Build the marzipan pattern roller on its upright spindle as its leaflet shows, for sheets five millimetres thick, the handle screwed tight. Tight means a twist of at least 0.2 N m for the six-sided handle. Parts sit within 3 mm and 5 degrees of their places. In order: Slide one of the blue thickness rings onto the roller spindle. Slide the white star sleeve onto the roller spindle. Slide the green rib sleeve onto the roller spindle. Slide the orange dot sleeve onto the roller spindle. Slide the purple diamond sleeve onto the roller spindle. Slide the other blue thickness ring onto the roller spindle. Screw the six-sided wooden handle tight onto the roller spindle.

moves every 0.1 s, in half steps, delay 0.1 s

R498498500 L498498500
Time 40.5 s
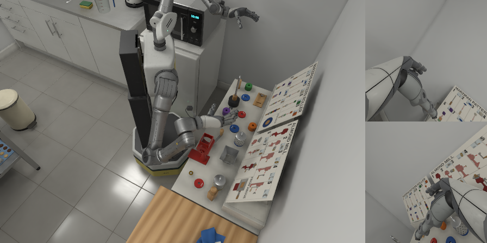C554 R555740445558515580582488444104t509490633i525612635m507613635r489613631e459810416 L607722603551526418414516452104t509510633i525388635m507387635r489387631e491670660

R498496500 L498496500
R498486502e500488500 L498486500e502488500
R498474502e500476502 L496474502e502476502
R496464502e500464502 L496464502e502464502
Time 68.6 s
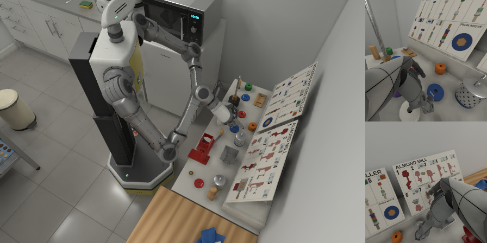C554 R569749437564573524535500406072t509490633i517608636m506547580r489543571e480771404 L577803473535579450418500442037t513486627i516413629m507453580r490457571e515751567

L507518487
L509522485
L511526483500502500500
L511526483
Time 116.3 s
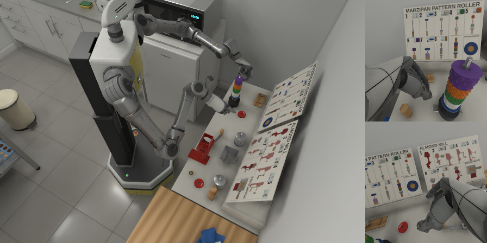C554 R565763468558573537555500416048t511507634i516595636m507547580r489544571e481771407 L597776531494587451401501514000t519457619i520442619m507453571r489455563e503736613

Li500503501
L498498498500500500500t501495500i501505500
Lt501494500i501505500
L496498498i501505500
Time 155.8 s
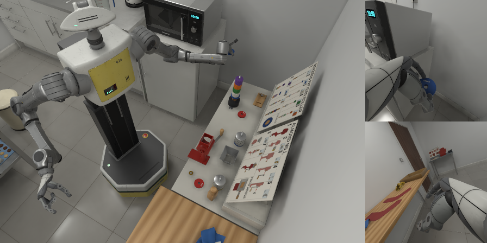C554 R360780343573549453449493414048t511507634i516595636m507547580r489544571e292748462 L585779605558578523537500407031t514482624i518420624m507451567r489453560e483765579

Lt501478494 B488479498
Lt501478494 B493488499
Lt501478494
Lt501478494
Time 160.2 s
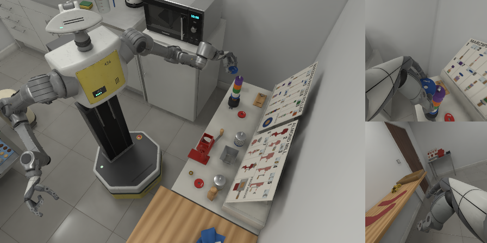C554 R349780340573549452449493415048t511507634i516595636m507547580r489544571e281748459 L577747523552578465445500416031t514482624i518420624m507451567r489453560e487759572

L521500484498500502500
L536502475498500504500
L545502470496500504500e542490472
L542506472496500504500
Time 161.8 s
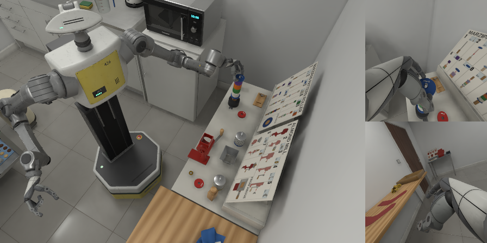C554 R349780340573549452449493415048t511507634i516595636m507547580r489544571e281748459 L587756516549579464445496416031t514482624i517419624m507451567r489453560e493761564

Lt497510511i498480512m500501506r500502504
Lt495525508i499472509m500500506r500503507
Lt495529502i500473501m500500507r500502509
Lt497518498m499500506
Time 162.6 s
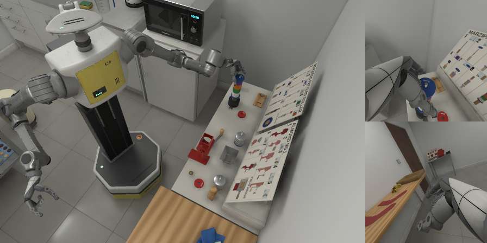C554 R349780340573549452449493415048t511507634i516595636m507547580r489544571e281748459 L587756516549579464445496416071t509509633i516392635m507453580r489456571e493761564

L498498502t501496501i500499500
L483494512t501492501i500505501e489496517
L462488525t502490501i500509501
L440484546502506502500t502490500i500510500
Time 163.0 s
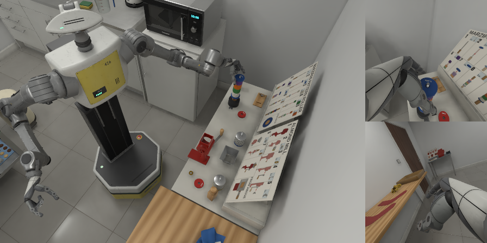C554 R349780340573549452449493415048t511507634i516595636m507547580r489544571e281748459 L585756518549579464445496416064t510504634i516393636m507453580r489456572e492760566

L431488560506514503500t502490500i500509500e434490568
L465510561516532505500t502491500i500509500
L513538553527550508500t502490500i500510500
L544558546533560509500t502490500i500510500
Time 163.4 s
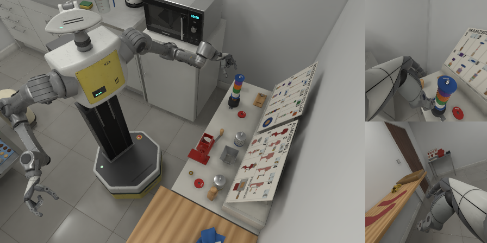C554 R348780340573549452449493415048t511507634i516595636m507547580r489544571e281748459 L575756529541583463432501426045t512491634i517406636m507453580r489456572e480758579

L552562544533564509500t500497500i500503500r500500499
L552560544533564509500t500502500r500500499e507422556
L550558542533562507500t500500499i500502500r500501500e522416546
L550558542533562507500t501498500i500504500r500500501e535416533
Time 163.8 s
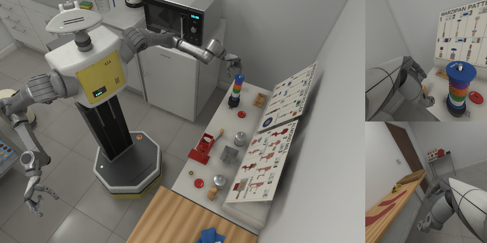C554 R349780340573549452449493415048t511507634i516595636m507547580r489544571e281748459 L585770539518594472406508466038t512487634i517412636m507453580r489456571e478744592

L550560540533562507500
L548556538531560507500t500494500i500507499m500500499r500500499
L543552536529556505500t500502500i500500499m499500500r500500499
L535540529524544504500t500499500i500498500m499500500
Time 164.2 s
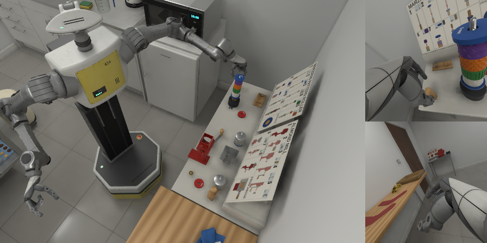C554 R349780340573549452449493415048t511507634i516595636m507547580r489544571e281748459 L595783548503599489401504511030t513482634i517418635m507453580r489457571e488726596

L524526520516530503500t500501500m500500501r500500501
L513510511508516501500m501500500
hold
L498498502502500500500
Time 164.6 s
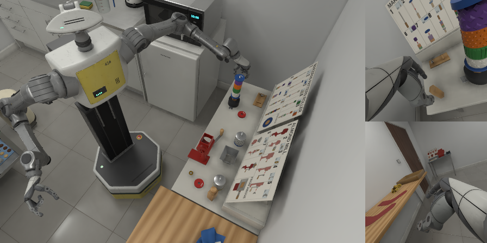C554 R349780340573549452449493415048t511507634i516595636m507547580r489544571e281748459 L599788552500600499405500530033t513483634i516415635m507453580r489457572e496718594

L498498500
L498500498i500501500
L500510498t501496500i500504500
L498522498i500505500
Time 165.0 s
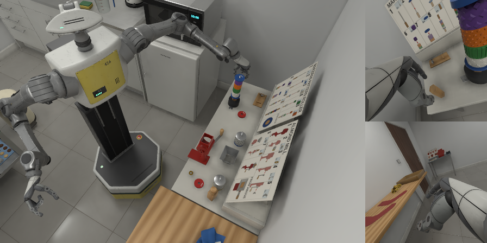C554 R349780340573549452449493415048t511507634i516595636m507547580r489544571e281748459 L599788552500600500405500530033t513483634i517415635m507453580r489457572e496718594

L498534498i500505500
L500540498t501497500i500505500
L500538500i500505500
L498534498t501497500i500505500
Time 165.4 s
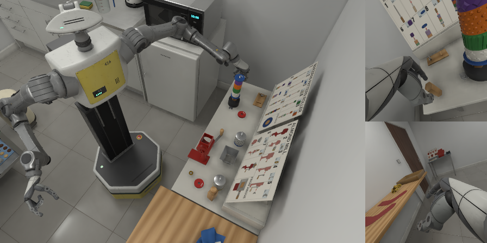C554 R349780340573549452449493415048t511507634i516595636m507547580r489544571e281748459 L599796552500600500405500530025t514478634i517422636m507453580r489457572e496722592

L498520500t501497500i500505500
Lt501496500i500505500
Li500505500
Lt501497500i500505500
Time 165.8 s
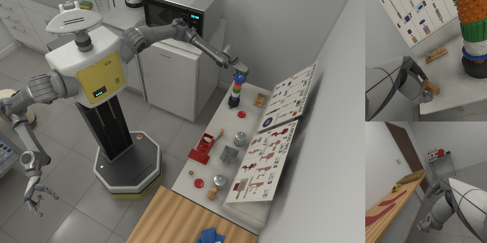C554 R349780340573549452449493415048t511507634i516595636m507547580r489544571e281748459 L599800552500600500405500530018t514474634i517428636m507453580r489457572e496726591

Lt501496501i500506500
L498498498i500506500
Lt500499500i500502500
Lt500493498i501508497m500500499r500500499
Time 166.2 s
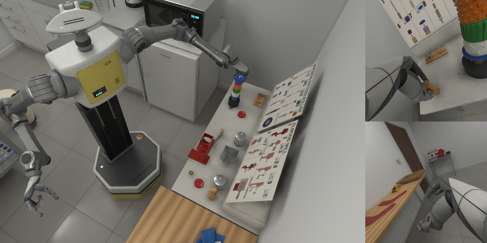C554 R349780340573549452449493415048t511507634i516595636m507547580r489544571e281748459 L599800552500600500405500530013t515472635i516433636m507453580r489457572e496726591

Lt501484495i502516494m500500497r500500497
Lt502477493i504521492m500500496
L498478498t502478493r500500497
L498456498500498500500t502478493i504521492m500500497r500500497
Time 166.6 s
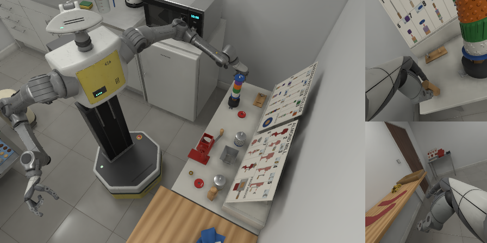C554 R349780340573549452449493415048t511507634i516595636m507547580r489544571e281748459 L599800552500600500405500530011t515471634i518434635m507453577r489457569e496726591

L495434492500492500500t502478494m500500497r500500497
L493420485500484500500t502479494m500500497r500500497
L487404471500472500500t502479494m500500497r500499497
L484394459500460500500t502479494m500500497r500499497
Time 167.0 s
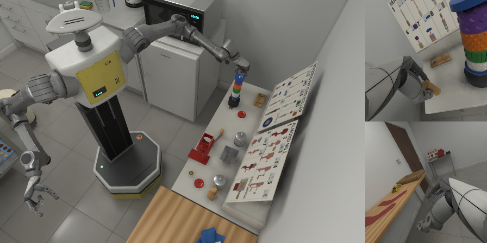C554 R349780340573549452449493415048t511507634i516595636m507547580r489544571e281748459 L598786550500600500402500522011t515470634i519434636m507453573r489457565e495720593

L482386453500452500500t502479494m500500497r500499497
L481380449500450502500t502479494m500500497
L479378448502450502500t502479494m500499498r500499498e542450480
L479378448502448502500t503479494m500499498e550440473
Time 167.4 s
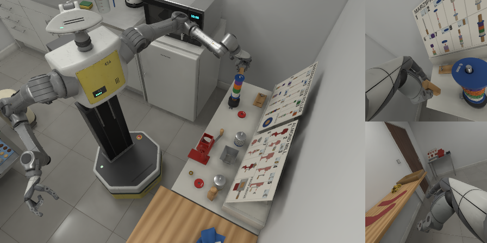C554 R349780340573549452448493415048t511507634i516595636m507547580r489544571e281748459 L595762540500600499401500488011t515470634i519434636m507453569r489455562e497716593

L479382446500444502500t503478494m500499499r500498499e561436460
L477390442500442502500
L477414440502442502500
L477438442502442502500e561428438
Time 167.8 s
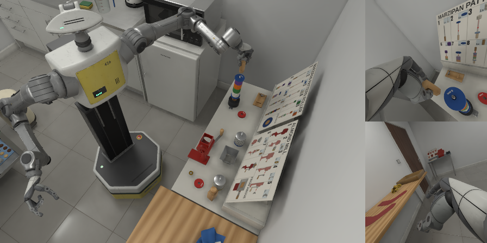C554 R349780340573549452448493415048t511507634i516595636m507547580r489544571e281748459 L590739529501600499414501450011t515470634i519434636m507452568r489453560e509704586

L480466456500452502500e546436450
Re500498502 L485484471500466502500e531460461
L491496485500482502500e518486476
Le507496489
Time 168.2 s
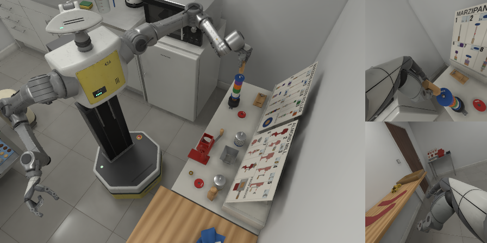C554 R349780340573549452449493415048t511507634i516595636m507547580r489544571e281748459 L587733520501600500433501426011t515470634i519434636m507452568r489453560e519692576

hold
hold
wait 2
L496496498
hold
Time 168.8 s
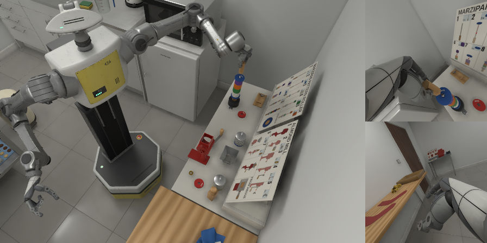C554 R349780340573549452449493415048t511507634i516595636m507547580r489544571e281748459 L587733520500600500434500425011t515470634i519434636m507452568r489453560e520692575

hold
hold
L495502490t505478493i501521492e504500496
L492508483e507500491
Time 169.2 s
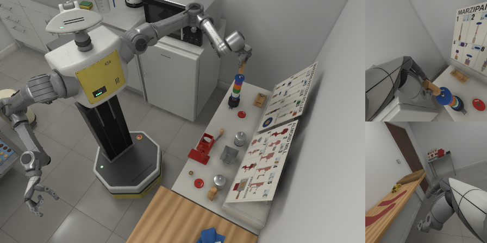C554 R349780340573549452449493415048t511507634i516595636m507547580r489544571e281748459 L587733520500600500434500425011t515470634i519434636m507452568r489453560e520692575

L492510483t505478493e505494491
L495508488t506478493e504492496
L495508494t505479493e502492496
L498504500t505479493e500482498
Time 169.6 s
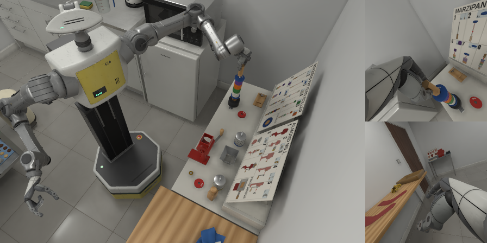C554 R349780340573549452449493415048t511507634i516595636m507547580r489544571e281748459 L586736517500600500434500425011t515470634i517434636m507452568r489453560e521691573

L496508502e498484500
L498504500e498488502
Le500496500
hold
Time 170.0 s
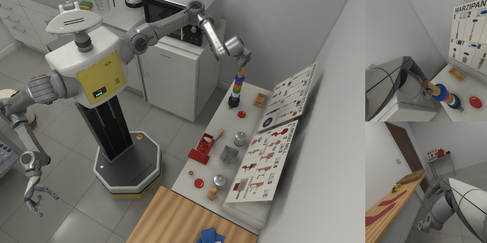C554 R349780340573549452449493415048t511507634i516595636m507547580r489544571e280748459 L586737517500600500434500425011t515470634i517434635m507452568r489453560e521688573

hold
hold
hold
L498490502e498482500
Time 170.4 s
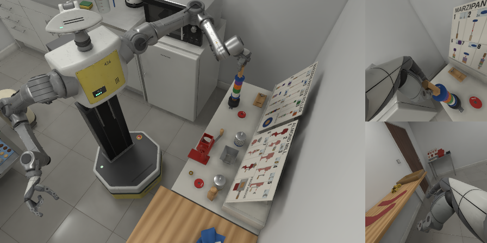C554 R349780340573549452449493415048t511507634i516595636m507547580r489544571e281748459 L586737517500600500434500425011t515470634i517434635m507452568r489453560e521688573

L499480506e494470505
L499476514e490454505
L500478522
L499486516
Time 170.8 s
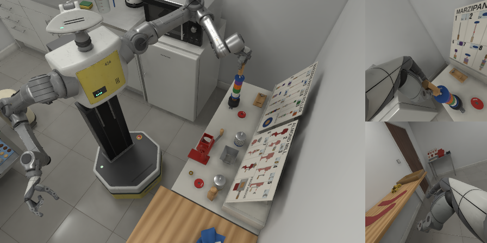C554 R349780340573549452449493415048t511507634i516595636m507547580r489544571e281748459 L586734519500600500434500425011t515470634i517434635m507452568r489453560e520682574

hold
L498498502
hold
L498498498
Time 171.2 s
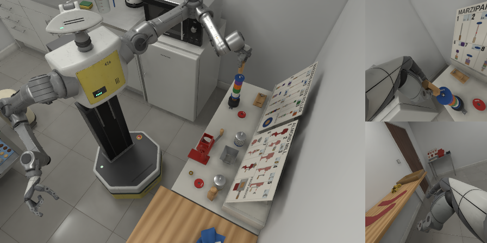C554 R349780340573549452449493415048t511507634i516595636m507547580r489544571e281748459 L587733520500600500434500425011t515470634i517434635m507452568r489453560e518679575

L497502490
L496508482
L496510482
L497510486
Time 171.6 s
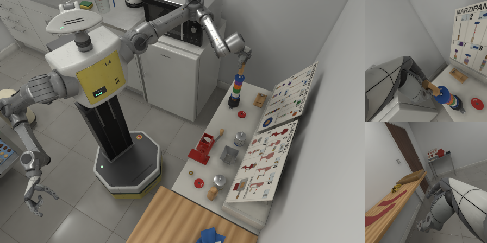C554 R349780340573549452449493415048t511507634i516595636m507547580r489544571e281748459 L586735518500600500434500425011t515470634i517434635m507452568r489453560e519681574

L497508494
L498508498
L496508500
L496506500
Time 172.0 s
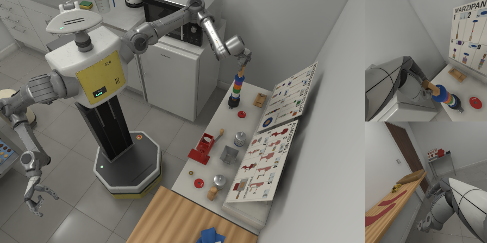C554 R349780340573549452449493415048t511507634i516595636m507547580r489544571e281748459 L587737517500600500434500425011t515470634i517434635m507452568r489453560e521685573

L498502500
hold
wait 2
L496500500
L496504500
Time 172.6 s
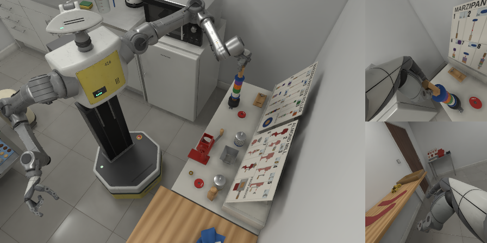C554 R349780340573549452449493415048t511507634i516595636m507547580r489544571e281748459 L587738517500600500434500425011t515470634i517434635m507452568r489453560e521685573

L498506500
L498506500500502500500
L498502500500516500500
L496500500500536500500
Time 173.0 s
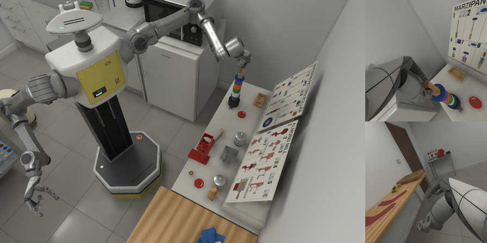C554 R349780340573549452449493415048t511507634i516595636m507547580r489544571e281748459 L587740517500600500433500425011t515470634i517434636m507452568r489453560e521686573

L498500502500558500500
L498500500500574500500
L496500498498582500500
L496500496498584500500e444340475
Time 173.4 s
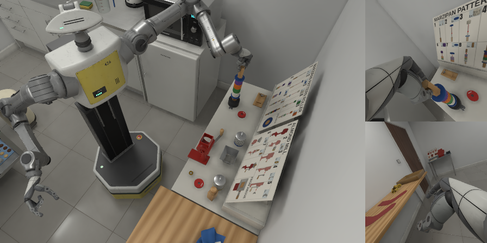C554 R349780340573549452449493415048t511507634i516595636m507547580r489544571e281748459 L587740517500600501411500455011t515470634i517434636m507452568r489453560e514670578

L496500496498584500500
L498500498498582500500
L498500502498568500500
L498500502498550500500
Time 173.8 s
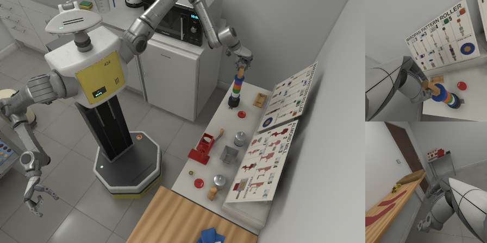C554 R349780340573549452448493415048t511507634i516595636m507547580r489544571e281748459 L586740516500600501401500514011t515470634i517434636m507452568r489453560e505646573

L498500500498526500500
L500498500498510500500
L500498500
Lt503479494
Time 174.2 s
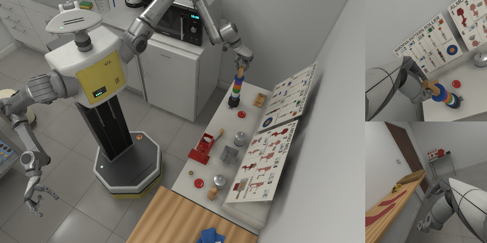C554 R349780340573549452449493415048t511507634i516595636m507547580r489544571e281748459 L586740516500600500407500536011t515470634i517434636m507452568r489453560e503642571

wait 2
Lt502489498i502511497
Lt500499500i500499500
Lt500500499
L498498500500498500500t500500499
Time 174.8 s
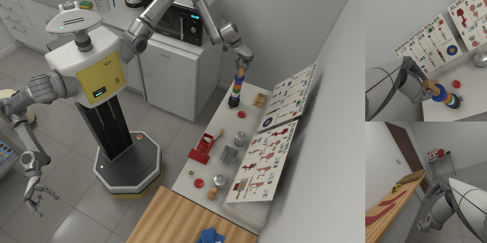C554 R349780340573549452449493415048t511507634i516595636m507547580r489544571e281748459 L587739516500600500407500536012t515471634i517433636m507452568r489453560e503642571

L496496500500488502500t500501500i500500499
L496494500501474506500t500501500
L500496500503450510500t499504500i499495500m500500501
L500500500503432514500t499507500i500489500m500500502r500502505
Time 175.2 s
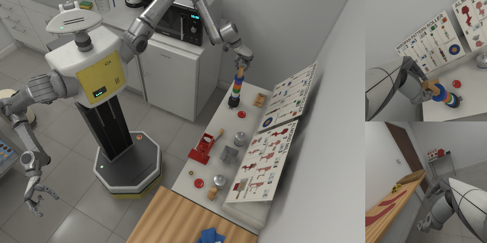C554 R349780340573549452449493415048t511507634i516595636m507547580r489544571e281748459 L586739517498600500404498528015t515472634i516431635m507452568r489453560e503642571

L500502500501428514500t499509500i500487500m500501507r500503507e533560511
L502500500499434514500i500492500r500503507
L503500506499436514500t500502500m499500507r500501506e542658544
L499502510495424514500m499500506
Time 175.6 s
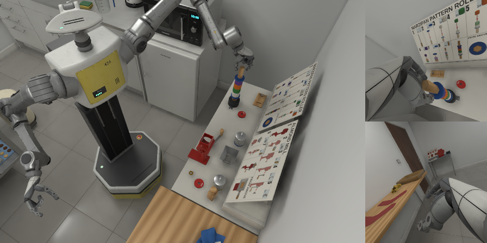C554 R349780340573549452449493415048t511507634i516595636m507547580r489544571e281748459 L587739516489599497403488480029t513481634i516418635m507453574r489456567e509655574

L497504506491412517500e548640494
L496504504489404517500i500501500m500500502r500500501
L494502501487400517500
L492502503485400513500e524536474
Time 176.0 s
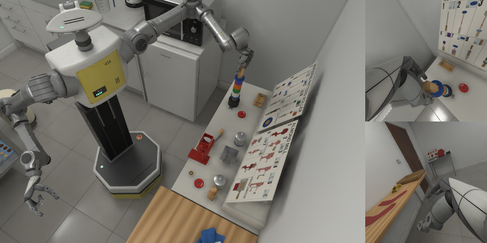C554 R349780340573549452449493415048t511507634i516595636m507547580r489544571e281748459 L587740518484597480434475429029t513481634i516418635m506453580r489456571e518682576

L490502505483402510500e511498485
L489502507484410505500e503486494
L490500505486424501500
L494498503492454501500
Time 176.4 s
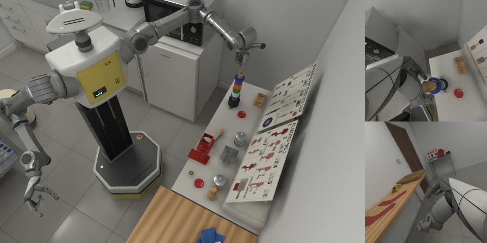C554 R349780340573549452449493415048t511507634i516595636m507547580r489544571e281748459 L586741517499592461496461408029t513481634i516418635m507453580r489457571e520685573

L496498500496482500500
hold
hold
Li500501500
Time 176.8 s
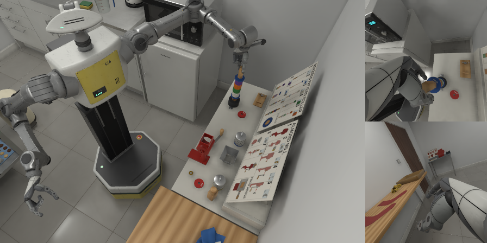C554 R349780340573549452449493415048t511507634i516595636m507547580r489544571e281748459 L586741517507590458515457411029t513481634i516418635m507453580r489457571e520684573

L498496500t500496501i500505500
hold
L496498500t501496500i500505500
Lt501495500i500505500
Lt501495500i500505500
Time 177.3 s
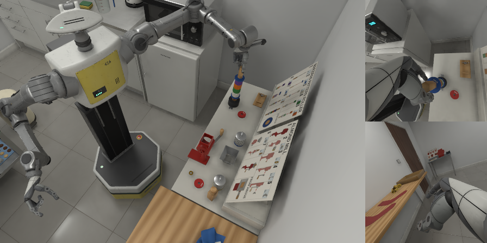C554 R349780340573549452449493415048t511507634i516595636m507547580r489544571e281748459 L586741517507591458515457411023t514477634i516423636m507453580r489457571e520684573

Li500505500
L498498500t501495500i500505500
Lt500500499i500506500
L498498500500504500500t501493498i501508498r500500499
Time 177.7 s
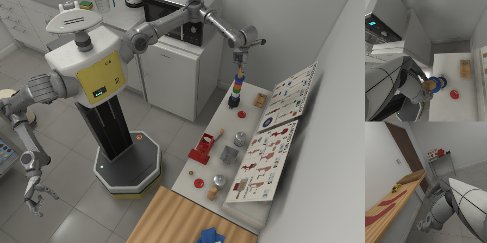C554 R349780340573549452449493415048t511507634i516595636m507547580r489544571e281748459 L586741517507591458515458411016t515473635i516428636m507453580r489457571e520684573

L500498500500522500500t501484496i502515495m500500497r500500497
L502496500500544500500t502476494i503520493
L504496500500576500500t502478494m500500497r500500497
L506498497500604498500t502479494i503521493m500500497r500500497
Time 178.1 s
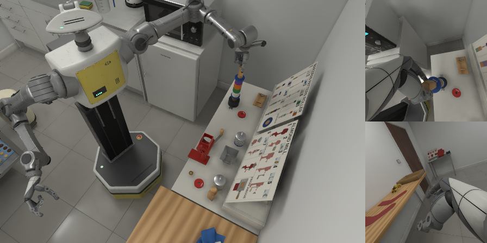C554 R349780340573549452449493415048t511507634i516595636m507547580r489544571e281748459 L586741517497591458495458409013t515471634i516430635m507453577r489457568e520684574

L505498493498618498500t501479494m500500497r500500497
L505498491498620500500t501479494m500500497r500500497
L503498492498620500500t502479494m500500497r500499497
L503498490498620500500t501479494m500500497r500499497
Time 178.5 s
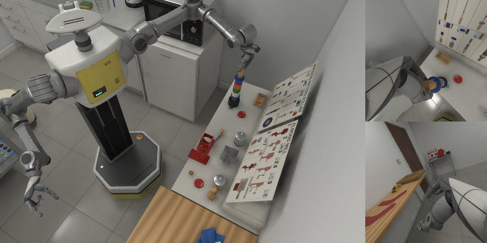C554 R349780340573549452449493415048t511507634i516595636m507547580r489544571e281748459 L587741517466591475429458444013t515471634i516430635m507452573r489456564e518682575

L499496490498620500500t501479494m500500497r500499497
L497498488496618500500t501479494m500500497r500499498
L495498488496620500500t501479494m500500497r500499499
L491498489498618500500t501479494m500499498r500498499
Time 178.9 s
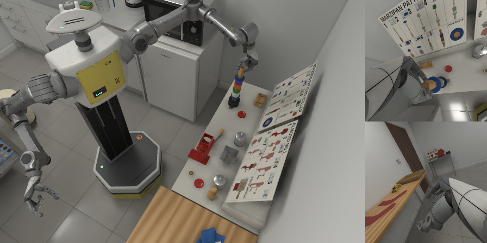C554 R349780340573549452449493415048t511507634i516595636m507547580r489544571e281748459 L587741516459591509411458518014t515471634i516430635m507452569r489455561e518683576

L489498491498620500500t501479494
L487498493500618502500t501479494
L488498495500618502500t501479494
L488498497500620502500t501479494
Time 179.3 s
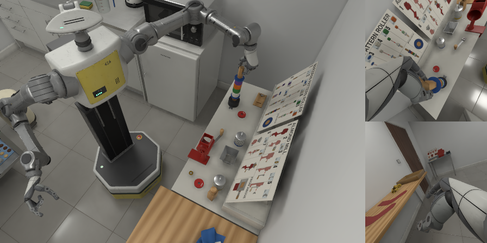C554 R349780340573549452449493415048t511507634i516595636m507547580r489544571e281748459 L586741516481591537457458580014t515471634i516430635m507451568r489453560e520688574

L486498501502620502500t501479494
L486498503502618500500t501479494
L486498505502620500500t501479494
L489498507502620502500t501479494
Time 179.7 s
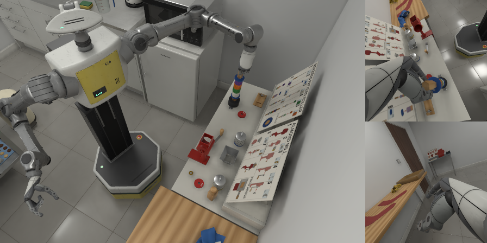C554 R349780340573549452449493415048t511507634i516595636m507547580r489544571e281748459 L586741516517591538533458585014t515471634i516430635m507451568r489453560e522692571

L491498509502620502500t501479494
L493498511502618500500t501479494e505494493
L493498513504618498500t501479494e500474500
L495498512504620498500t501479494e498466502
